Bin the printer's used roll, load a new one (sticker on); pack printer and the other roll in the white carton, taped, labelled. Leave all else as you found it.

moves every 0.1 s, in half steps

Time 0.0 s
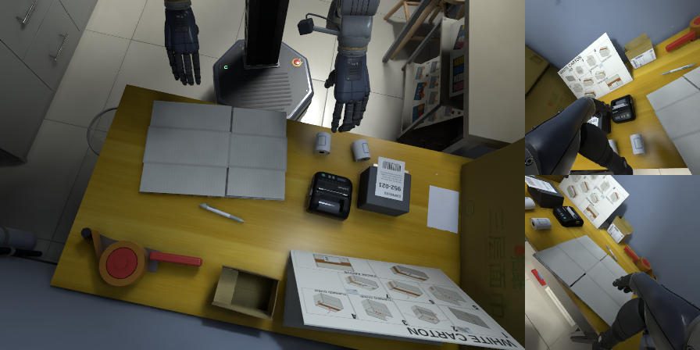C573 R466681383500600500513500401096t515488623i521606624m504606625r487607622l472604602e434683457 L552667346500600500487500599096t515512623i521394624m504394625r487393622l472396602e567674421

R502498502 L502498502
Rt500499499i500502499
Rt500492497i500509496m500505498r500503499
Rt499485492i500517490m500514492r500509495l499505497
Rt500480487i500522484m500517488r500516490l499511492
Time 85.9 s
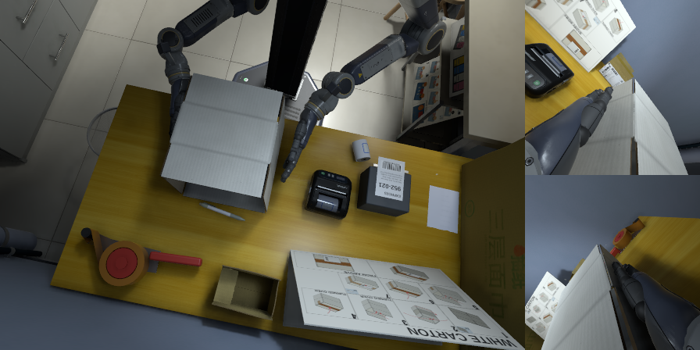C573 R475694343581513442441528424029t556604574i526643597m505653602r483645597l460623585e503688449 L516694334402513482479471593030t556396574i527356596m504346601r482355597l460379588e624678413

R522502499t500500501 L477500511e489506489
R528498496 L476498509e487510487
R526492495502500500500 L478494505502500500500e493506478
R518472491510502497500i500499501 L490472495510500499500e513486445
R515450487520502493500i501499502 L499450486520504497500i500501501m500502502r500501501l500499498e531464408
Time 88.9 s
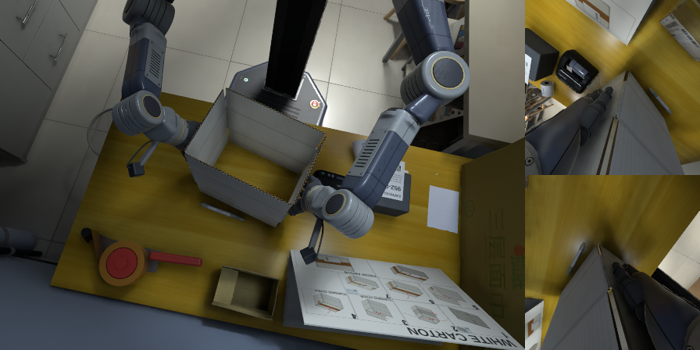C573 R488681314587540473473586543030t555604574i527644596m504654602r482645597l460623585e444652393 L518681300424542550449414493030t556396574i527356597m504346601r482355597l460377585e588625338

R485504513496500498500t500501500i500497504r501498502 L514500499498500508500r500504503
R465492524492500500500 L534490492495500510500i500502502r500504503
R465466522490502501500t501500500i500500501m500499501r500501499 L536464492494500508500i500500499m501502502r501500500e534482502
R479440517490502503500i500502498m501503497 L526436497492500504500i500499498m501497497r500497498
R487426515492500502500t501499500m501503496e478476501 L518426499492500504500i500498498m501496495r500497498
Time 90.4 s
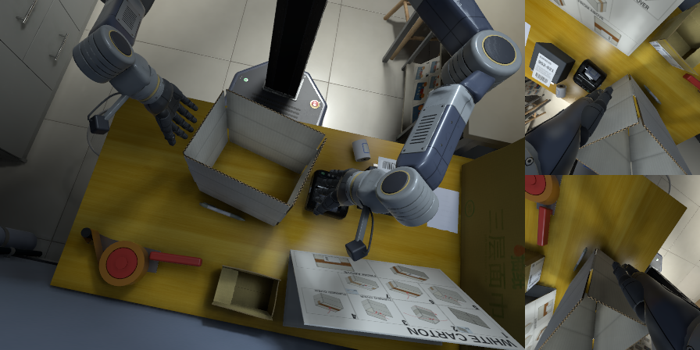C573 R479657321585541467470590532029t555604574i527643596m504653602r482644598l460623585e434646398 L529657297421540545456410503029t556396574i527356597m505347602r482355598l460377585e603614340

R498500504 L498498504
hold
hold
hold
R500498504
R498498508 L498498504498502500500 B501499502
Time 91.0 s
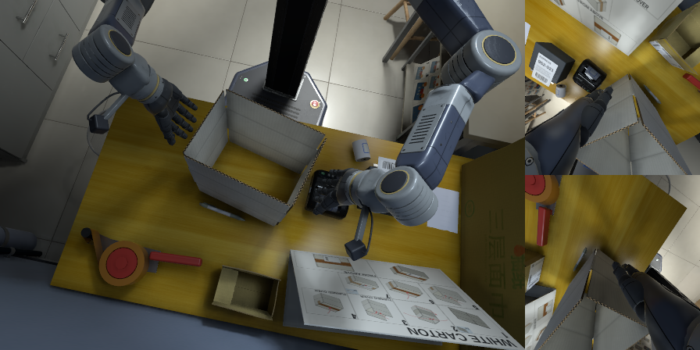C573 R478657321585541468470590532029t555604574i527643596m504653602r482644598l460623585e434646398 L529657297421540545456410503029t556396574i527356597m505347602r482355598l460377585e603614340

R495498514498502500500 L492498508498504500500 B503498506
R491498519498504500500 L487498511500504500500 B505496511
R487500523500506500500 L481500513500506500500 B507495514
R486500529500508500500 L479500517500508500500e484496495 B509494517
R484500533500508498500 L477498519500508500500e484494495 B510493519
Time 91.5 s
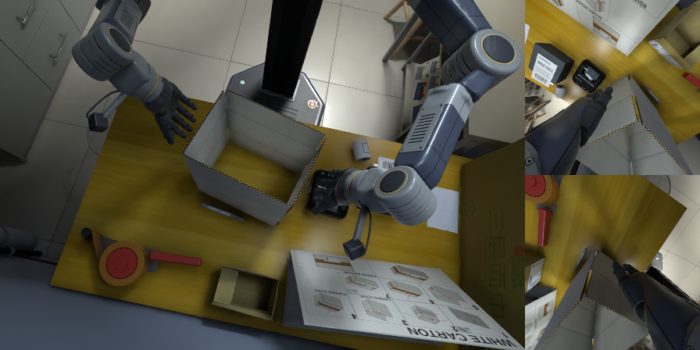C573 R478657321585540467470590532029t555604574i527643596m504653602r482644598l460623585e431649396 L528657297421540546456410504029t556396574i527356597m505347602r482355598l460377585e602614340

R486498535500508498500 L477498519500508500500e484500495 B510493520
R486498535500508500500e493508516 L477498519500508500500e484502495 B509493520
R486498533500508502500e491514521 L479498517500508500500e484500495 B509494519
R488500531500506500500e491516519 L483500517500506500500e486500495 B508494517
R491498523500504500500 L485498513500506500500 B507495514
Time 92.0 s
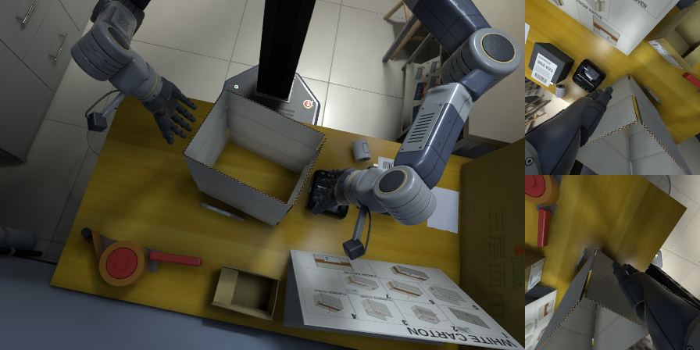C573 R478657322585540467470590532029t555604574i527643596m504653602r482644598l460623585e427654392 L528657297421541546456410503029t556396574i527356597m505347602r482355598l460377585e602613340

R495498518500504500500 L489498511 B505496511
R497500512 L494498508 B503498506
hold
R502498504
hold
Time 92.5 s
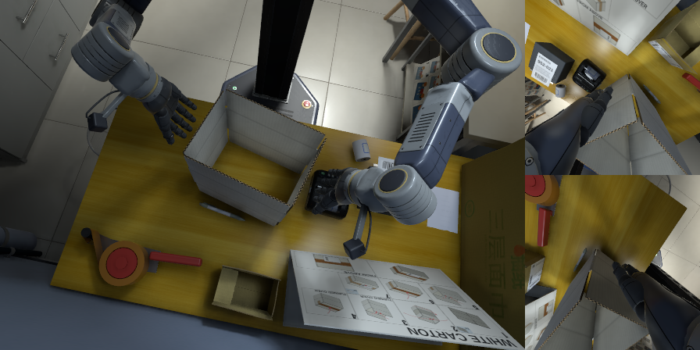C573 R478657322585540467470590532029t555604574i527643596m504653602r482644598l460623585e426656390 L528657297421541545456410503029t556396574i527356597m505347602r482355598l460377585e602613340

hold
L498500502
hold
hold
hold
R484490505494488508500e482476499 L514490491490512501500
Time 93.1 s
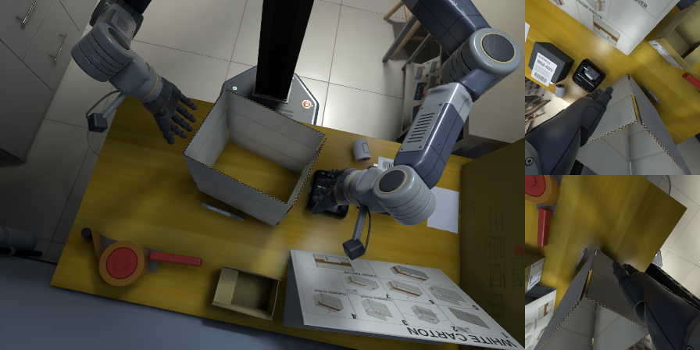C573 R478657321585540467470590532029t555604574i527643596m504653602r482644598l460623585e426656390 L528657297421541545456410503029t556396574i527356597m505347602r482355598l460377585e602613340

R468480508489478517500e464454502 L527482480480524499500
R460478508487474519500e460446506 L531478478476528499500
R461478510487472519500e462446508 L531478478476526499500
R462478510487474519500e464444510 L531478476478526499500
R464478510487474519500e467444512 L531478476478528499500
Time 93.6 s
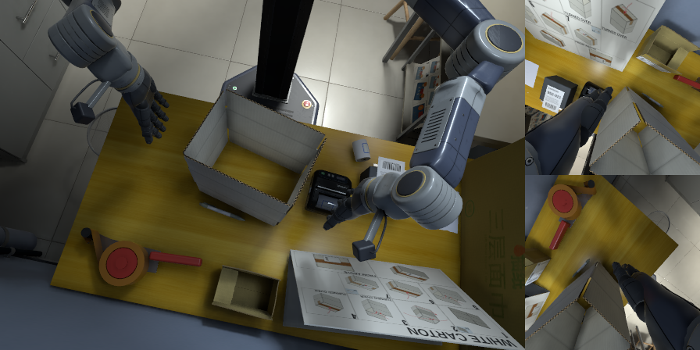C573 R468652324584552482450586512029t555604574i527643596m504653602r482644598l460623585e415642392 L536652291433551554460414532029t556396574i527356597m505347602r482355598l460377585e601608340

R464476508487474519500e471444514 L531478478476528499500
R464476508485474519500e473444516 L531478480476526499500
R464478510485472519500e475446519 L533478478476526499500
R466478510487474519500e479444517 L529480480476526499500
R484478503487474519500e486446509 L512480491478526499500
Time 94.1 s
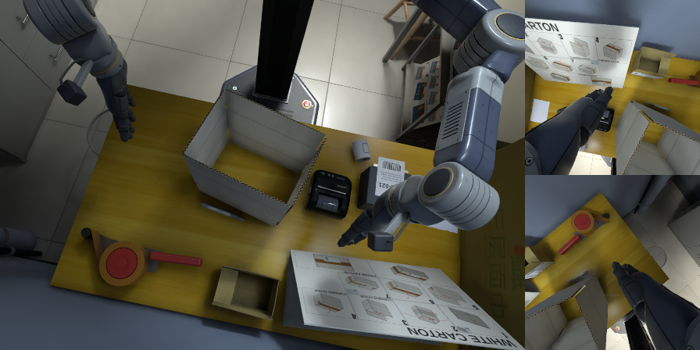C573 R458647326576564495436575486029t555604574i527643596m504653602r482644598l460623585e408626398 L545647285448564556471425559029t556396574i527356597m505347602r482355598l460377585e602603341

R502482498487474519500e494450500 L496482502478526499500
R512484497487476519500e500460494 L490482507478526499500
R514482497487476517500 L490482509478526499500
R514482497487476517500 L490482509478526499500
R512482497487474519500 L490482509478526499500
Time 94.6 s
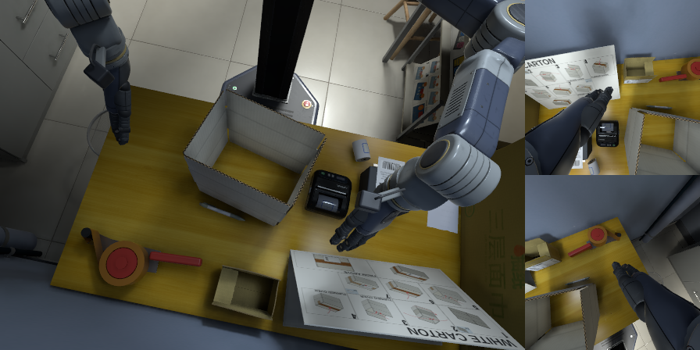C573 R459643325564576503430560461029t555604574i527643596m504653602r482644598l460623585e407617397 L544643285463576553488440579029t556396574i527356597m505347602r482355598l460377585e605600343

R512482497487474519500 L488482509478526501500
R512482497487476517500 L488484509478526501500
R512482497489476517500 L490484509478524499500
R512482497487476519500 L490482509478524499500e510490507
R514484497487474519500 L490482509478526499500e510490507
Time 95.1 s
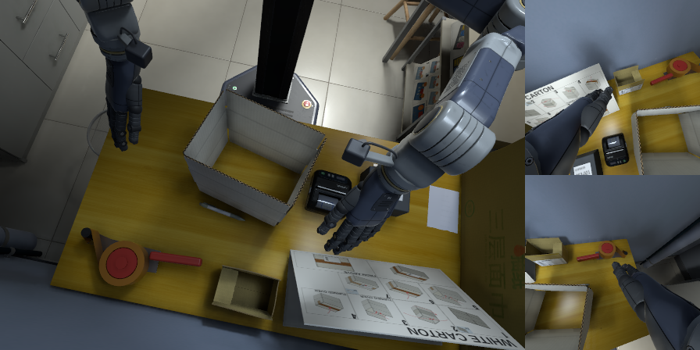C573 R462638324549587507434542438029t555604574i527643596m504653602r482644598l460623585e409612394 L541639286476587543509458590029t556396574i527356597m505347602r482355598l460377585e609598345

R514484497487474517500 L491484511478526499500e510494505
R512482499487476517500 L491484511478526499500e510498505
R512484499487476519500 L490484509478526499500e510500505
R516492497487474519500 L487490511478526501500e510506503
R520500495487474519500 L483498513478526501500e512512503
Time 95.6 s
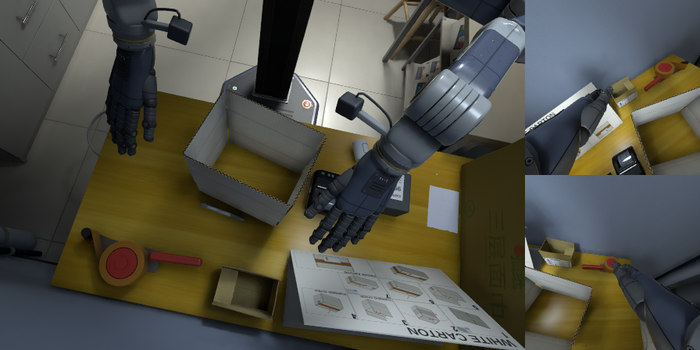C573 R464635323533594506444525421029t555604574i527643596m504653602r482644598l460623585e410608393 L539635288485594530529475592029t556396574i527356597m505347602r482355598l460377585e613597348

R524502495487474519500 L481504515478526499500e510510503
R524502495487474519500 L481504515478528499500e510510503
R522502495487474517500 L483502515478528499500
R522502495487474517500 L481502513476526499500
R522504495487474519500e505508490 L481504513476526501500
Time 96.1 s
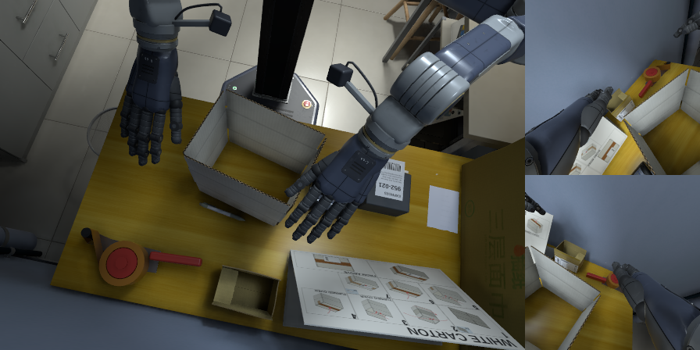C573 R470636320513599500466504406029t555604574i527643596m504653602r482644598l460623585e411607391 L533636290492599510555496584029t556396574i527356597m505347602r482355598l460377585e617600349

R522504495485474519500 L483504515478528501500
R522504497485472519500 L483504515478528499500
R520504497489474517500 L483502513478524499500
R512502499493486510500 L491500511486516501500
L498500506496506500500
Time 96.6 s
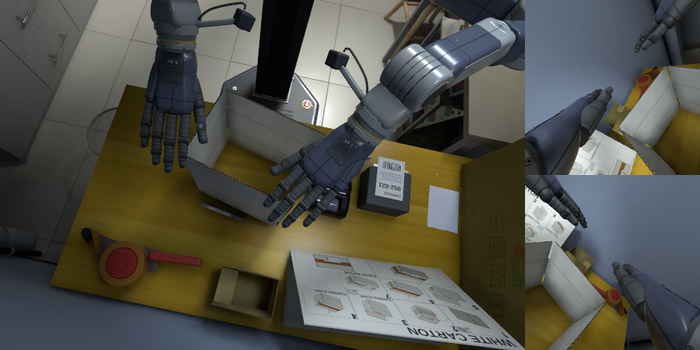C573 R474637318499599490488490401029t555604574i527643596m504653602r482644598l460623585e412608390 L529637293492599493572511568029t556396574i527356597m505347602r482355598l460377585e620605350

L500500502
hold
hold
hold
Lt504502501i500501501
Lt524521509i498504503m500503502r501501500
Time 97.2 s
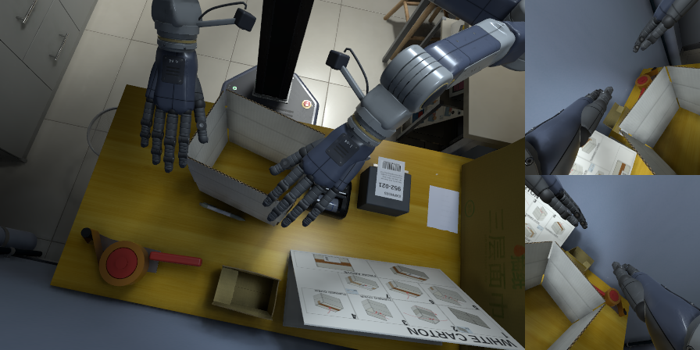C573 R474637318499599489488489401029t555604574i527643596m504653602r482644598l460623585e412608390 L529638293492599493572511568030t556396574i527357597m505347602r482355598l460377585e620606350

Lt529554526i496508507m500506504r502503502l502500500
Lt509586538i495511508m499517506r504509505l505499499
Lt466603533i496510507m499518504r504509504l508498499
Lt435591511i498506504m500512501r503509504l507498498
Lt446555497m500504499r502505502
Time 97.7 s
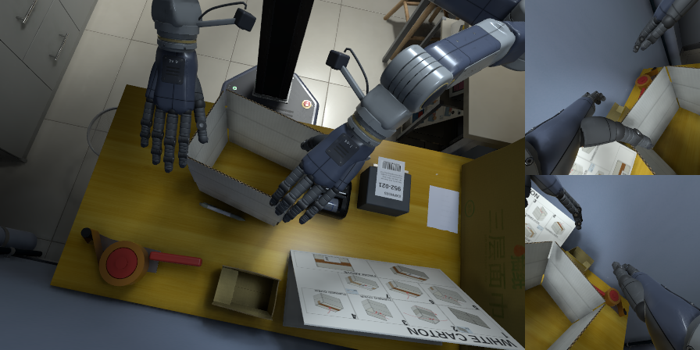C573 R474637318499599489488489401029t555604574i527643596m504653602r482644598l460623585e412608390 L529638293492599493572511568096t549508618i521370607m504367608r487366603l468375584e620606350

Lt467528489m500502500r501503501
Lt488511492
Rt501500500 Lt496506495m500502500
Rt514491503i499498502m500499501 Lt496502497
Rt529464517i497494506m500494504r501498501l501500500 Lt499501499
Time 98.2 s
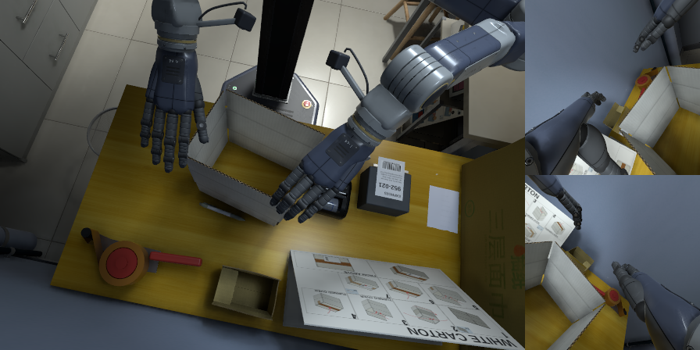C573 R474637318499599489488489401030t558603575i527643597m504653602r482644598l460623585e412608390 L529638293492599493572511568096t516536607i521370607m504370608r488369604l469375583e620606350

Rt523430533i495490509m500488506r503497502l503501499 Lt499500499
Rt490403538i495489508m500482505r504491505l506501499
Rt444397522i497492505m500484502r504491504l508502498
Rt435425503
Rt456459491r501497501
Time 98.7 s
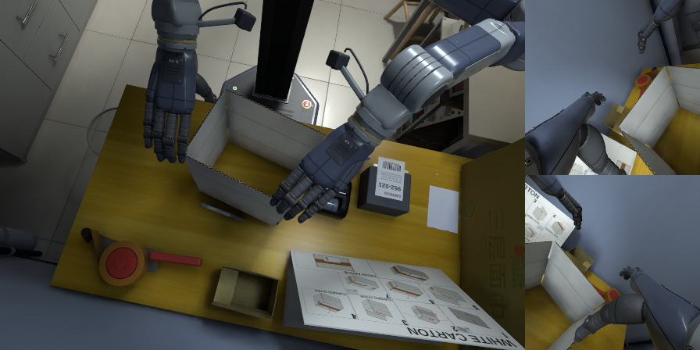C573 R474637318499599489488489401096t536481616i521630607m505631608r487634603l468625583e412608390 L529638293492599493572511568096t515536606i521370607m504370608r488369604l469375583e620606350

Rt480484490r500497501
Rt493493494l501500501
R500502502t496500499i500497503m499496503r500495503l501499502 L500500502t500498502i500503502m500502502r500503502l501502502e496494498
R500526502t498503504i500495505m499494505r500495505l502497505 L500526502t500496505i500505505m500505505r500505504l501504505e502508500
R500556502t500504504i500495505r500495504 L500558502r500505504l501503504e502524498
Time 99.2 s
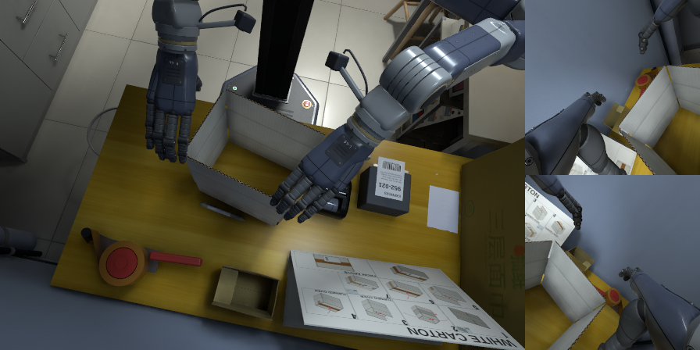C573 R474640318499599489488489401096t515466609i521628609m504628611r487628606l470624585e412609390 L529640293493599493572510568096t515535608i521372609m504372610r488372606l470377585e620606350

R500550502t500503503i500494505m500495504r500495504l501496504 L498550502t500496504i500505504m500505504r500504504e502524498
R500520502t500503502i500495503m500496503r500495504l501497503 Lt500497502i500502501m500501501r500503503l501502503e500514498
Rt500503502 Lt500496501i500504502m500502500
Rt500503502l501499502 L500498504t500501499i500501501m500501501l500501501
Rt500500499i500499501 Lt500499500l500501501
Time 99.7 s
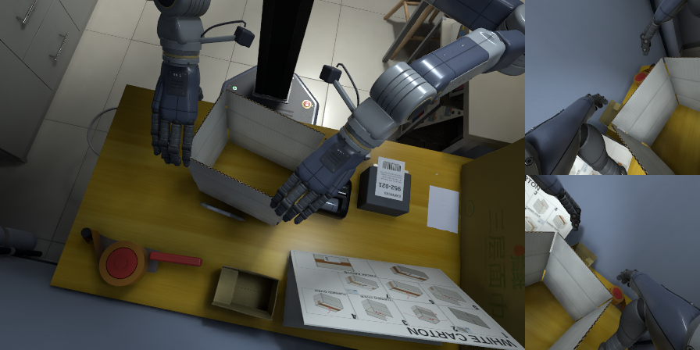C573 R474646318499599489488489401096t515471613i521621614m504622615r487622612l471619590e411613390 L529646293492599493572511568096t515530612i521378613m504376613r488376611l471381590e621609350

Rt500501500i500500501 L500500502t500494504i500503502m500503502e494522494
Ri500499500m500499500l500499501 Lt500501500i500500499m500501501e489554489
Rt500506504i500497501m500497501 Lt500500501i500502501m500501501e481572487
Rt500500501i500500499m501500500 Lt500504498i500498499m500499500e477572489
Rt500501500i500499501m500499500 Lt500500499e473568491
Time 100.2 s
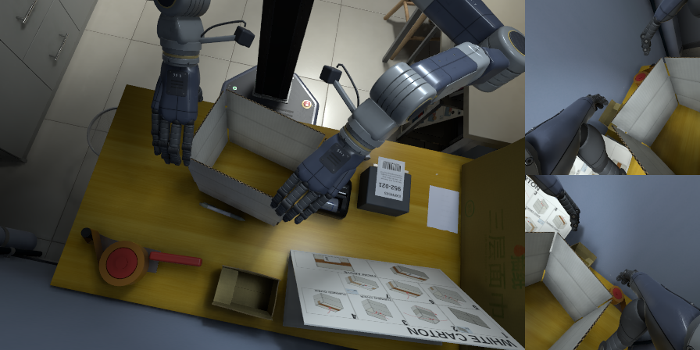C573 R474646318499599489488489401096t515475615i521619615m504620616r487622612l471618591e411612390 L529646292492599493572511568096t515529613i521379614m504378615r488376611l471382591e618623348

Rt500496497i500502500m500501500 Le467566492
Rt500499499m500501500 Lt500499500e472548494
hold
hold
hold
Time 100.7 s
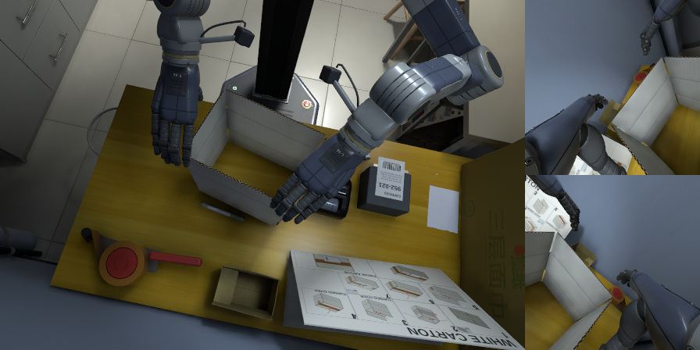C573 R474646318499599489488489401096t515473614i521621615m504622616r487622612l471618591e411613390 L529646293492599493572510568096t515529613i521378613m504377615r488376611l471382591e613632347

hold
R500524498 L502522500
R502548496 L504550496
R502566498 L502568496
R502568500t500503502i500497502m500497502r500497502l500498502e498534504 L498568500
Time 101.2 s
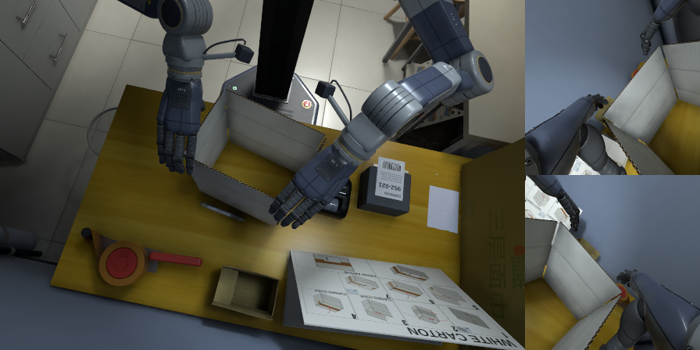C573 R474655317499599489488489401096t515473614i521621615m504622616r487622612l471618591e411618390 L529656292492599493572510568096t515529613i521378613m504377615r488376611l471382591e614638350

R506542500500510500500t500504502i500496502m500499501 L488544509
R514510497500520500500t500503502i500497502m500497502 L477514515
R518498497500526500500t500504501i500497501m500499500 L471500518
R516496495500524500500t500500501i500501500m500499501 L473498516t500501500
R510498497500514500500t501502501i500498501m500499501 L483498511
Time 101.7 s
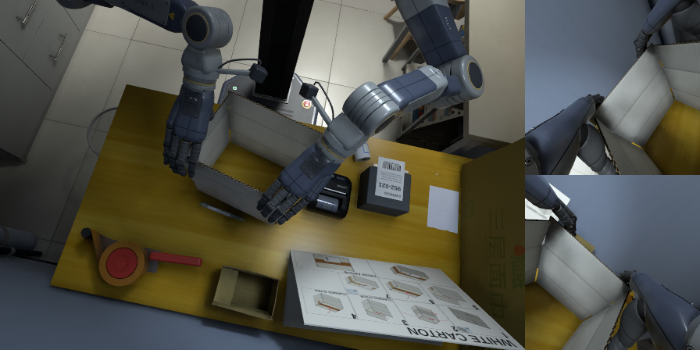C573 R478661316497599490470490405096t511477616i521617617m504619618r487619614l471616593e416620383 L523662294492599493573510568096t513530612i521378613m504377615r488376611l471382591e611642349

Rt503499500i500501500
Rt505499499 Lt503499501
Rt506499499i500501499 Lt504499501
Rt507499500 Lt505499500
R502498500498504500500t507499500 L498498504t506499500
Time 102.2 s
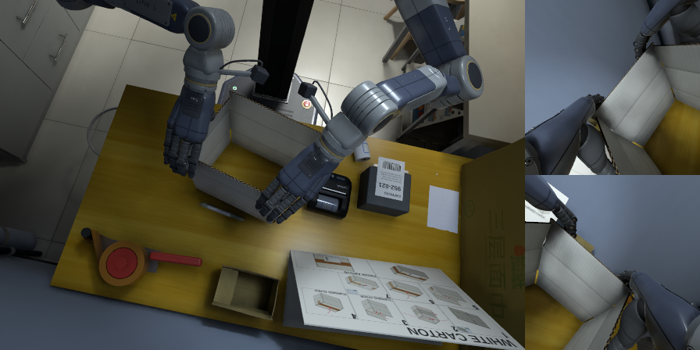C573 R478661316497599490469489405096t512476616i521617617m504618618r487619614l471616593e417620383 L523662295492599493573510568096t512530612i521378613m504377615r488376611l471382591e611642349

R508498498498512502500t507499500 L488498509e496494494
R514498497496520502500t508500500 L477500513500498502500t507499501e492496492
R518500495496524500500e536492464 L471500516498498502500t507499501
R518502495494526502500t510498499i500501499m500501499r500501499 L471502518496498504500t509501500i500499499m500499499r500499499l500498498
R516506497486522507500t511498499 L477508517491498511500t510500500
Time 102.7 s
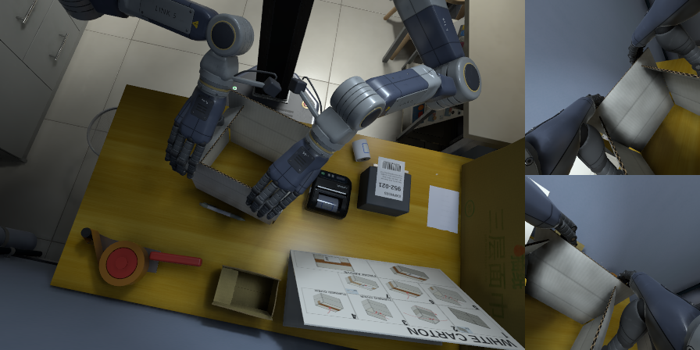C573 R480661314492599486453484413096t511475616i521618616m504618618r487619614l471616593e423619376 L517662297490599490573514567096t510532611i521377613m504377615r488376610l471381591e609642348

R514514501479514511500t511496498i500503498m500503498r500503498l500502498 L485514515485498517500t511502498i500497497m500497497r500497498l499497496
R508520506475504513500t510496498r500502499 L498520508483498521500t512501499i500498498
R498526506473494514500t509494496i500504497m500504497r500504497l500503497 L510526501481500523500t510502498i500496497m500496497r500496497l499497496
R490528509475482513500i500503498e477504519 L522530495483500521500m500497498
R487530511479476513500e473500526 L526528491485502517500t502500499
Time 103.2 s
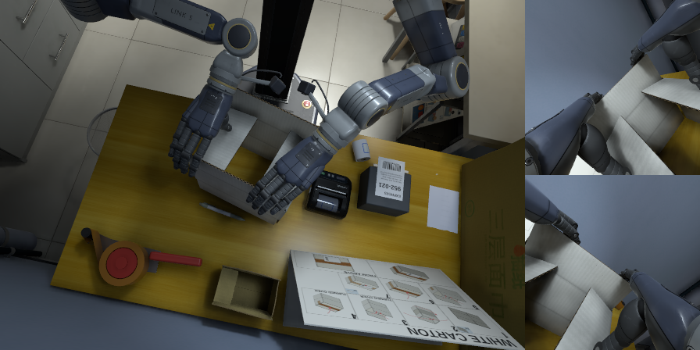C573 R480665315484592464461461417096t525467610i521622613m504623615r487624611l471619590e424620376 L519666297473593476568536563096t524536607i521372608m504372611r488371607l471380589e614655359

R490522509486484509500t501501500l500501499 L514522497489512511500t498499500
Rt492504503i500499501m500499501r500499501l500500501 L500516508494522506500t495498501
R496512502t489504503 L497512510496526502500t492500500m500501500r500503502l500499499e516490505
R496514502500498504500t488508505i500496502m500498501r500497503l501497503 L496512508496526502500t490497502i501503502m500502501r500506505l501502502e512490501
R494516502500498504500t490513507i500494503m500496501r500497502 L495512510496526502500t491496503i501504503e506498504
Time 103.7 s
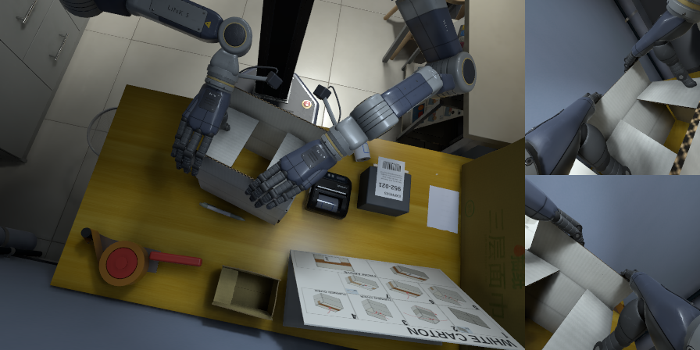C573 R480666316486591462464459416096t524468611i521620615m504622615r487622612l472617592e422620378 L518667299464591480577541548096t522535607i519371608m504373611r488375610l471380590e618654362

R492516504500498504500t492511506r500495504l500497503 L493512514496526502500r500504503e502502504
R492516504500498504500t493512507i500496502m500497501 L493514514496526500500
R492518504502498504500t493507504i500499500r500497502 L493518512498526498500
R492518504502498504500t493509505i500498501r500498501l500499501 L493518512498524498500
R492520504500498504500t493507504i500499501m500499501r500498501l500498501 L493520512498524496500
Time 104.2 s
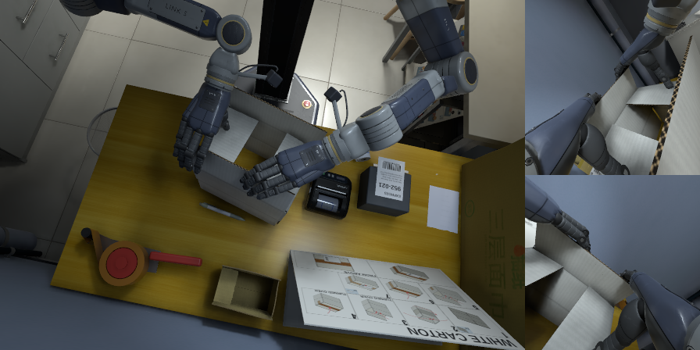C573 R481667317488594467464465414096t523474615i521615617m504618617r487617615l472614595e421620378 L517667302462592487585540533096t520533609i517371608m504374612r488378612l471382591e618653360

R492520506500498504500t493511505i500497502m500497502r500497502l500497502 L493520512498524494500
R494520506500498504500t493510504r500497502l500497502 L493522512498524494500
R494512506498498506500t494512504i500496502m500496502r500496502l500498502 L495522512498522492500
R496512506498496506500t493509504m500498502r500497502l500498502 L495522512498522492500i504504503
R496512506t493511504i500497502m500497502l500498502 L495522510500520492500t496500500
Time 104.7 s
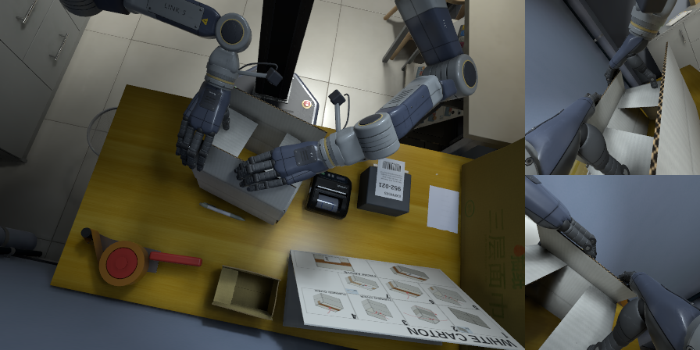C573 R482668319489595470465468412096t523480618i521611620m504614620r487613618l472610598e421620379 L515668305467594495592534519096t519532609i517372608m504374612r488378612l471382591e615650356

R494512506t493508503r500498501l500497502 L495522510499520490500t496500500
R494512506t493511504i500497502m500497502r500497501l500497502 L497522510497518490500
R494514506t492507503r500497502 L497522510497516490500
R496514506496498504500t493509504i500496502m500497502l500498501 L497524510499516490500t496501500i504503502
R494516506498496504500t493507502i500498501r500498502l500498502 L497524510499516488500
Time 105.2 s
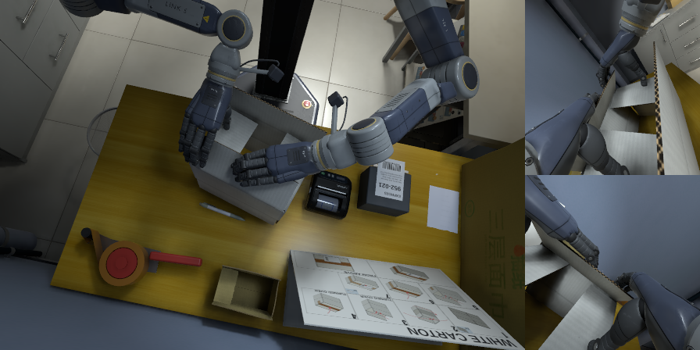C573 R482668320490595470465468412096t523486621i521607622m504610622r488609621l472606601e421621379 L514670307475597499596525509096t519533609i516370606m503374611r488378612l471382591e612646352

R494518506t493510503i500496502m500496502r500497501l500498502 L497524510499516488500t496500500e489486487
R494520506498498504500t493507501i500498501r500497501l500498502 L497524512499514486500t496500499i505504504
R494520506502498504500t493509502i500496501m500497501r500497500 L497524510499514484500t497500499m501500500
R492520506504496502500t493509503i500495503m500495503r500495500l500497502 L496524508499512484500t498500500m501499499r500494495l498495495
R492520504504496502500t494510503i500494503m500494502r500495500l500497502 L496522508499510484500t498497502i505507505m501501500
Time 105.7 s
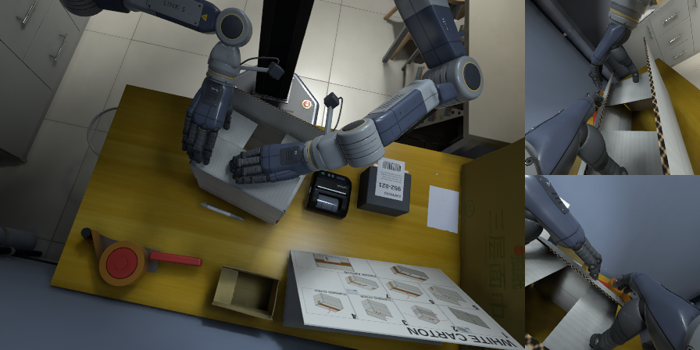C573 R483668322492596474466473410094t522494623i521602625m504604625r488603622l472603603e420621379 L514673308486599500599514502096t517534608i517369606m503372610r488375609l471379588e609642348

R492520506504498502500t494507503r500495500l500496502e498500502 L496520508499508486500t498494504i504508506m501502501
R492520506502498502500t493509502i500495501m500496500e498498502
R492520504502498502500t493504502i500498501m500499500r500498500 L498516504500506492500
R492520504502496504500t493512502i500493501m500492500r500495500l500497502
R492516504502496502500t493507501i500494500m500494500r500493500l501495503 Lt499497503
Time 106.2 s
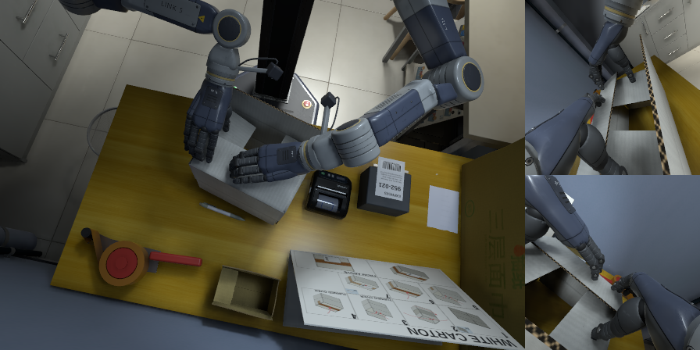C573 R484670323493598479467478408080t523502627i520596627m504599626r488599622l472599605e420620380 L514674309490599500599510500096t516532609i518372608m503373610r488372607l470377586e608640347

R494512506502496502500t493509501i500494500m500494500 Lt499497502i503504503
R494510506502498502500i500496500 L498514506t499498502
R494510504502498502500t493509500i500494500m500497500r500498500l500499500 Lt499498501i503503502m501500500
Lt499499501i503502502
Rt493508500 Li503501501
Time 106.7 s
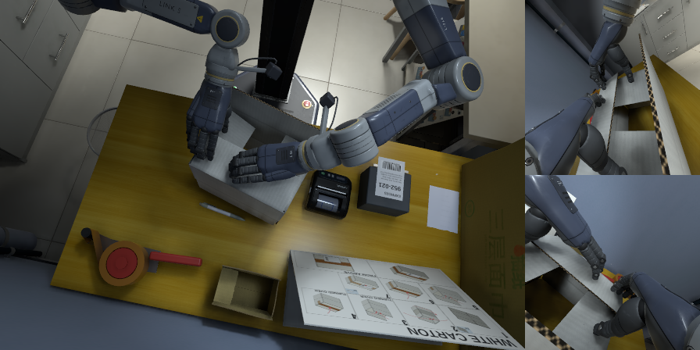C573 R484671324494598481468480407068t522509627i521591626m504593626r488592622l473590609e419621380 L514674309491600500600509500096t516534608i518373609m503373610r488372607l470377586e608640347

Rt494507499i500495500m500497500r500498500l499501500
R494508502502498502500i500494500 L500510504t499499501
R492506500510494499500m500497500r500498500 L500506504
R490504499518490497500t495506499i500493500m500495500r500497500l500499500 L500502504t499500500
R488504499522486497500t495506499i500492500m500494500r500496500l500497501 L500498504
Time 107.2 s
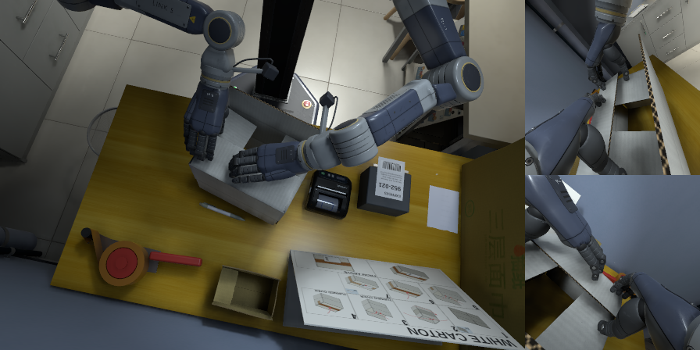C573 R483670323496599487471486405059t517515626i521589626m505590625r488590621l472591609e418620382 L514674309492600500600508500096t515534609i519373609m503373610r488372607l470377586e608640347

R490504501526486495500t498506498i500491499m499493499r500494500l500495501 L500494502
R492504500526488495500t500510497i500485499m499488499r500490500l500491500 L500490502i501500500
R494506502522490495500t500510497i500484498m500488499e494494506 L500490502m501499500
R496508506514494497500t500509498i499484499m500490500r500490500l500491499
Rt500510498m500492500r500493500l500494500
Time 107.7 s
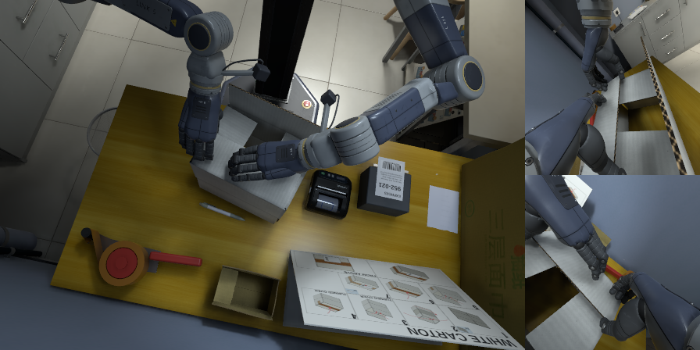C573 R482669323500600502480502402045t516520624i521582625m504579625r488576622l473578609e416617384 L514672309492600500600508499096t515534608i521373609m504372610r488372607l470377586e608639347

Rt500510498r500494500l500494500
R500500502500500500500m500494500
Ri500488499m500494500r500497500l500497500
Rt500510498i500489499m500495500r500497500l500497500
Rt500510499i500490499m500495500r500497500l500497500
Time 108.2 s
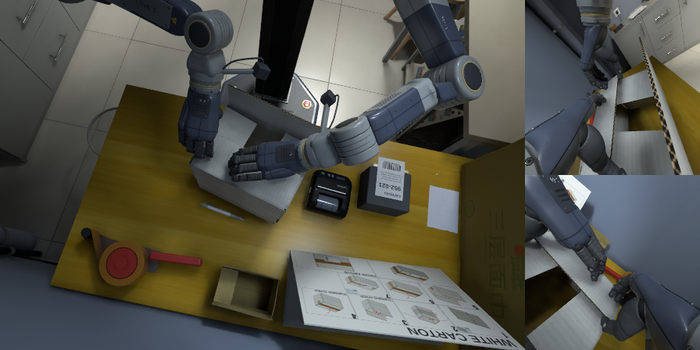C573 R482668322500600500480500402037t516523624i521575625m504573625r488570622l472572609e416617384 L514672309492600500600508499096t515534608i521373609m504372610r488372607l470377586e608639347

Rt500510498i500490499r500497500l500497500
R500508504504498500500 L500496502
R498512504508492500500t500507498i500494499m500498499r500501500l500501500 L500478500
R494516504514484499500t499500500i500499500m500502500r499506500l500506500 L500458500
R492520506518480497500t499495500i501503500m500506500r500509500l500509500 L500448500
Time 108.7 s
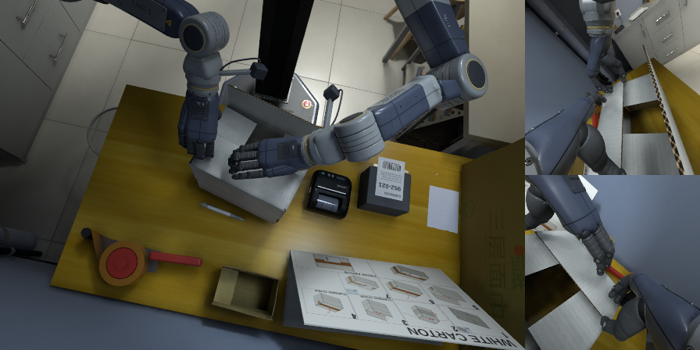C573 R481669322500600505488505401035t516523624i521574625m504572625r488572622l472574609e415617385 L514666309492600500600508499096t515534608i521373609m504372610r488372607l470377586e607636346

R492520506518478497500t499493501i501503500r500508500l500508500 L498446502
R490514507516474499500i500504501 L500446508498488504500e514474499
R490508505514470499500t500498501i500502501r500501500l500501500 L507444514495476510500e535482512
R490510503512470501500m500501501 L511444515493470512500e541486518
R490512503508470502500t500501500m500500501 L509444516495470514500
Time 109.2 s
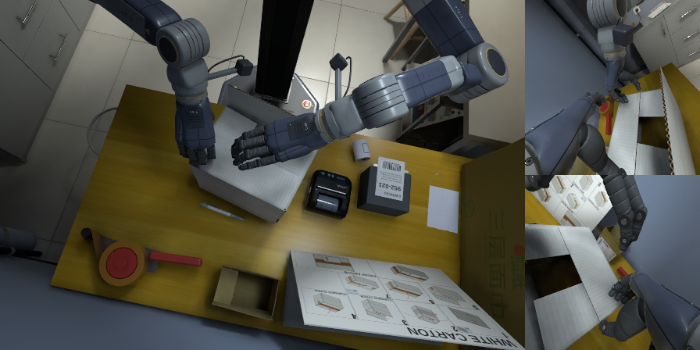C573 R480669322499599514510514402045t515517625i521577625m504577625r488577622l472579609e413618388 L515652311486599495598515513096t515534608i521373609m504372610r488372607l469377586e613630347

R490514503504472502500 L507444518495470514500
R490514503504472502500 L507448518495470512500
R490514505504472502500e494506508 L508470530495470512500
R488514503504472502500t500501500i500498501m500499500r500498500l500498500e496504506 L506494542495472512500
R490516503506470502500t500505499i500498500 L505506548495472512500
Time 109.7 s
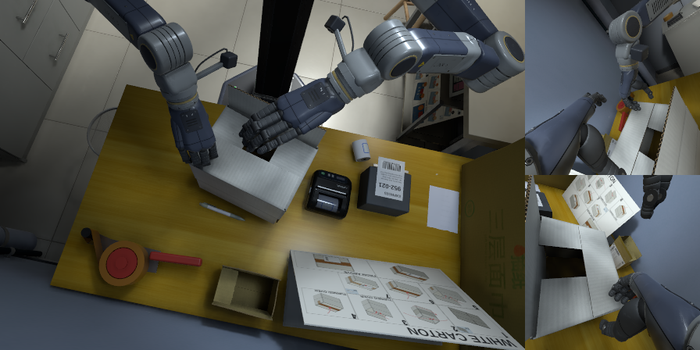C573 R478669321495599513538514409044t515518625i521577625m504576625r488576622l472578609e411620390 L517642319476596483587529541096t515534608i521373609m504372610r488372607l469377586e622629353

R490516501506470502500t500510498i500495499m500497499 L505508550495472512500e523510523
R490516503504470502500t500501500i500498500m500499500 L505508550495472510500e517512517
R488516503504470504500 L505506550495472510500e509522512
R488516501504470504500t500495501m500502501 L505508550495472512500e498528508
R490516501504468504500 L505508550495474512500
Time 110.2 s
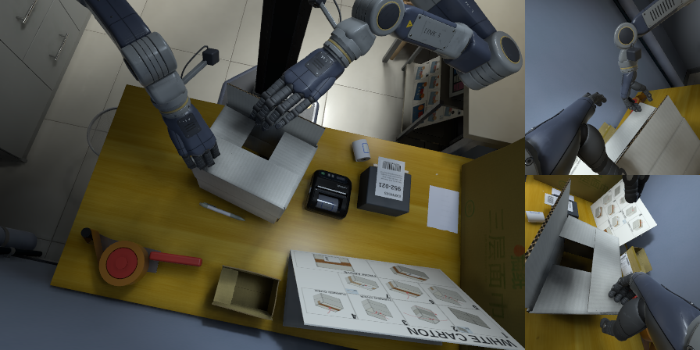C573 R476669320492599512562514423039t515520624i521575625m504573625r488575622l472578609e411622391 L519644332471591470569541560096t515534608i521373609m504372610r488372607l469377586e626634357

R490516501504468504500i499500501 L505506548495474510500
R488518501504470504500m500502500 L502506544497474510500
R488518501504470504500 L500504528498482508500
R488518501504470504500m500503500 L499500510
R490520503504480504500m500502501 L498500502
